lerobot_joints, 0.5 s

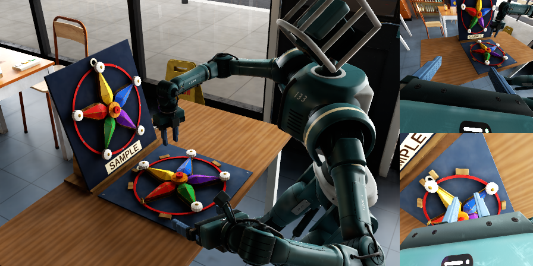R joints 80 37 -82 86 -98 92 104, 519 -187 114, 0 0 -100, -82 -57 0, 35. L joints 5 62 28 91 -59 85 -64, 438 421 289, 50 -79 -36, -87 -49 -13, 110. Torso joints 363. Base. Camera 461 1154 975, -3 -85 -53, -100 5 -1
{"right_j1.pos": 80.1, "right_j2.pos": 37.0, "right_j3.pos": -81.8, "right_j4.pos": 86.4, "right_j5.pos": -97.8, "right_j6.pos": 91.6, "right_j7.pos": 104.1, "right_grip.pos": 32, "left_j1.pos": 4.7, "left_j2.pos": 62.4, "left_j3.pos": 27.8, "left_j4.pos": 91.0, "left_j5.pos": -58.7, "left_j6.pos": 85.0, "left_j7.pos": -63.6, "left_grip.pos": 100, "t1.pos": 363.1, "forward.pos": 0.0, "left.pos": 0.0, "turn_left.pos": 0.0}

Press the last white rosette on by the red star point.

{"right_j1.pos": 80.1, "right_j2.pos": 37.0, "right_j3.pos": -81.8, "right_j4.pos": 86.3, "right_j5.pos": -97.8, "right_j6.pos": 91.5, "right_j7.pos": 104.0, "right_grip.pos": 32, "left_j1.pos": 4.8, "left_j2.pos": 62.5, "left_j3.pos": 27.6, "left_j4.pos": 91.0, "left_j5.pos": -58.7, "left_j6.pos": 84.9, "left_j7.pos": -63.6, "left_grip.pos": 100, "t1.pos": 363.2, "forward.pos": 8.9, "left.pos": -11.8, "turn_left.pos": 1.1}
